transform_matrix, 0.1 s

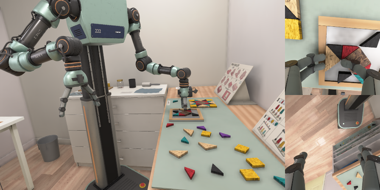R 285 -317 212, 0 0 -100, 0 100 0, 126, tips 0 -75 146, 12 74 147, -12 74 147. L 410 317 29, 0 1 -100, 52 -85 -1, 34, tips 0 27 130, 12 -24 131, -12 -24 131. Base. Camera 888 -605 390, -66 72 -24, 75 66 -8
right matrix: -1.000 0.000 0.001 0.285 0.000 1.000 -0.001 -0.317 -0.001 -0.001 -1.000 0.212; gripper: 0.126; thumb: 0.000 -0.075 0.146; index: 0.012 0.074 0.147; middle: -0.012 0.074 0.147
left matrix: 0.855 0.519 -0.002 0.410 0.519 -0.855 0.006 0.317 0.001 -0.006 -1.000 0.029; gripper: 0.034; thumb: 0.000 0.027 0.130; index: 0.012 -0.024 0.131; middle: -0.012 -0.024 0.131
base: 0.000 0.000 0.000

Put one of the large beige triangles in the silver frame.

right matrix: -1.000 0.000 0.001 0.285 0.000 1.000 -0.001 -0.317 -0.001 -0.001 -1.000 0.213
left matrix: 0.855 0.519 -0.002 0.410 0.519 -0.855 0.005 0.317 0.001 -0.006 -1.000 0.029; gripper: 0.039; thumb: 0.000 0.029 0.130; index: 0.012 -0.027 0.131; middle: -0.012 -0.027 0.131
